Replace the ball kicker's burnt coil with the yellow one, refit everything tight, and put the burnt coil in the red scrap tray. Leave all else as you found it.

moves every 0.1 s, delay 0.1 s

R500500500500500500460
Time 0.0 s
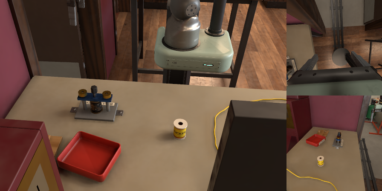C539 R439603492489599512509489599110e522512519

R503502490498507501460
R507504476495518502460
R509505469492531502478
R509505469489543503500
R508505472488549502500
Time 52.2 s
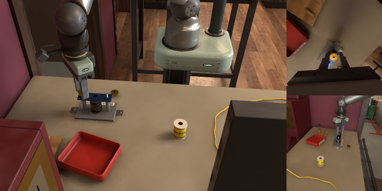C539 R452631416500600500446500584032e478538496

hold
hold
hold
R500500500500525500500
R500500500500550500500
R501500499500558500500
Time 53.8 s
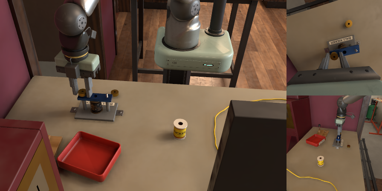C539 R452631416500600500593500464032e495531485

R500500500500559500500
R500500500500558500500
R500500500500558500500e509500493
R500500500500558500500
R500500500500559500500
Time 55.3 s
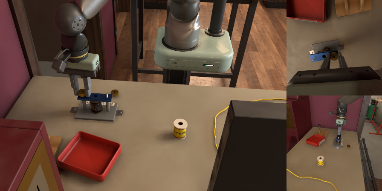C539 R452631416500600500402500522023e512533470

hold
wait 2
R500500500500475500500
R500500500500450500500
R499500500500442500500
R499500500500442500500
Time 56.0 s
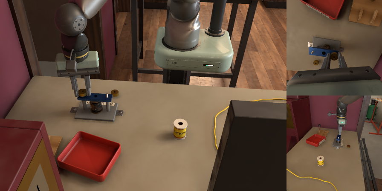C539 R452631416500600500407500463023e509532473

R499500500500442500500
R500500500500441500500
R500500500500441500500
R499500500500441500500
R499500500500442500500e485500511
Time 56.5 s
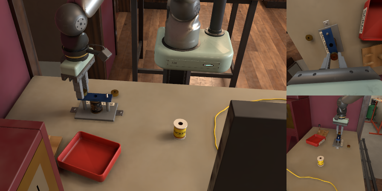C539 R452631416500600500494500400023e503531478

R499500500500442500500
R499500500500442500500
R500500500500441500500
R500500500500441500500
R499500500501442500500
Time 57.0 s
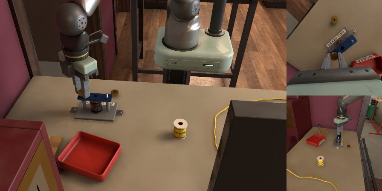C539 R452631416500600500581500441023e498531483

R499500500501442500500
R499500500500441500500
R500500500500441500500e485503511
R500500500500442500500
R500500500500442500500
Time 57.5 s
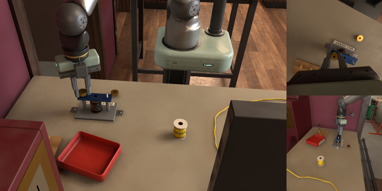C539 R452631416500600500582500557023e489533489

R499500500500442500500
R499500500500441500500
R500500500500441500500
R500500500500442500500
R500500500500445500500e483509510
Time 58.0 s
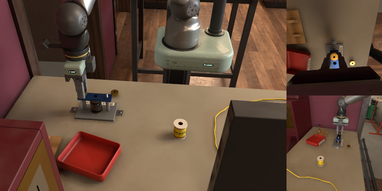C539 R452631416500600500495500600023e483535493

R499500500500460500500
R499500500500478500510
R499500500500491500509
hold
hold
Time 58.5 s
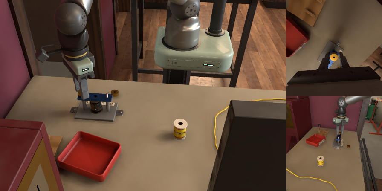C539 R452631416500600500446500584032e478538496

R501500500
hold
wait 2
R500500500500525500500
R500500500500550500500
R501500500500558500500
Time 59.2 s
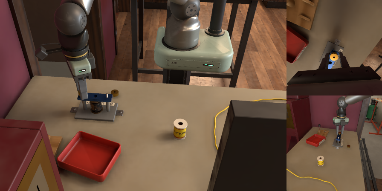C539 R452631416500600500481500598032e481536494

R500500500500559500500
R499500500500558500500
R500500500500558500500
R500500500500559500500
R500500500500559500500
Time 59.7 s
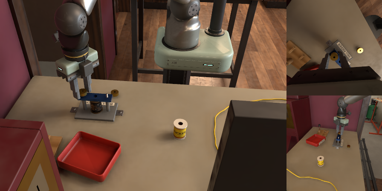C539 R452631416500600500573500568032e488533490

R500500500500558500500e510498492
R500499500500558500500
R500499500500558500500
R500500500500558500500
R500501500500558499500
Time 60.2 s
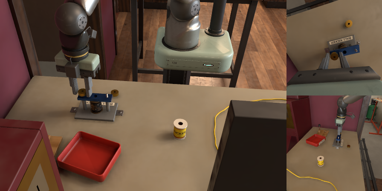C539 R452631416500600500593500464032e495531485

R500500500500558499500
R500500500500559500500
R500500500500558500500
R500500500500558500500
R500500500501559500500e509500492
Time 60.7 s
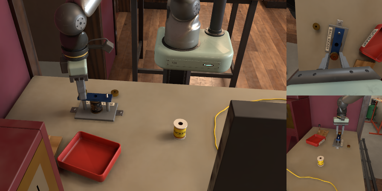C539 R452631416500600500508500400032e502531480

R501500500500559500500
R500500500500558500500
R500500500500558500500
R500500500500558500500
R500500501500558500500
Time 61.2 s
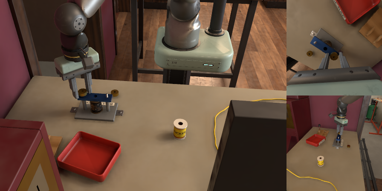C539 R452631416500600500413500450032e508531475

R500501500500555500500
R500501500500539500500
R500500500500521500468
R500499500500509500500
R500500499
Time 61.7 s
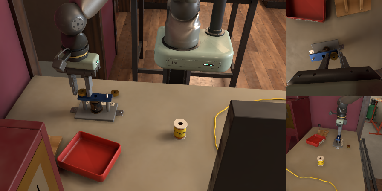C539 R452631416500600500402500521023e513532470

hold
hold
hold
R499500499500475500500
R499500499500450500500
R499500499500441500500
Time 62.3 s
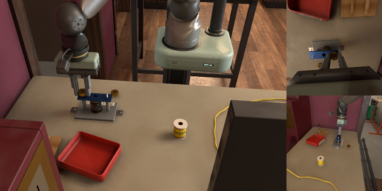C539 R452631416500600500400500496023e512532471

R500500499500440500500e486497513
R500500499500440500500
R500500500500441500500
R500500500500441500500
R500500500500441500500
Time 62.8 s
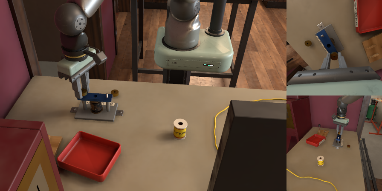C539 R452631416500600500460500408023e505531477

R500500500500441500500
R500500500500442500500
R500500500500442500500
R500500501500441500500
R500500501500442500500
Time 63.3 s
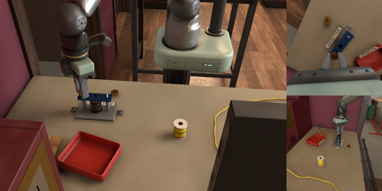C539 R452631416500600500566500425023e499531481

R500500501500442500500e485503511
R500500501501441500500
R500500501501441500500
R500500501500442500500
R499500501500442500500
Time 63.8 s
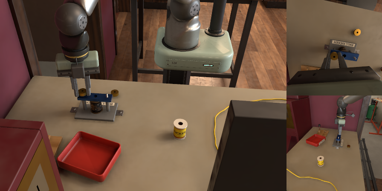C539 R452631416500600500593500538023e491532488

R499500501500442500500
R499500501500441500500
R499500501500441500500e484506510
R499500501500442500500
R499500500500442500500
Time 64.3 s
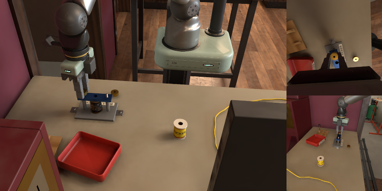C539 R452631416500600500517500599023e485535492

R499500500500445500500
R499500500500461500500
R499500500500478500510
R499500500500491500509
hold
